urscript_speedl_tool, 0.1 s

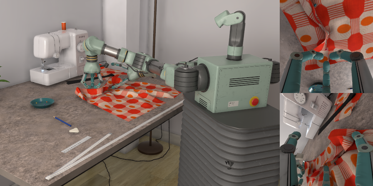R -121 593 1964, -87 32 37, 30 95 -13, 142, tips 0 -82 147, 71 41 147, -71 41 147. L -243 598 1772, 0 100 0, 92 0 -39, 18, tips 0 18 133, 15 -9 133, -15 -9 133. Camera 655, 1 33 94, 100 -2 0

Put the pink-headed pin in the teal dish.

speedl(in_tool([0.008, -0.001, -0.004, -0.04, -0.02, 0.03]), a=5) # right
rq_move(0) # right
set_thumb([0.000, 0.000, 0.000]) # right
set_index([0.000, 0.000, 0.000]) # right
set_middle([0.000, 0.000, 0.000]) # right
speedl(in_tool([0.000, 0.000, 0.000, 0.00, 0.00, 0.00]), a=5) # left
rq_move(222) # left
set_thumb([0.000, 0.000, 0.000]) # left
set_index([0.000, 0.000, 0.000]) # left
set_middle([0.000, 0.000, 0.000]) # left
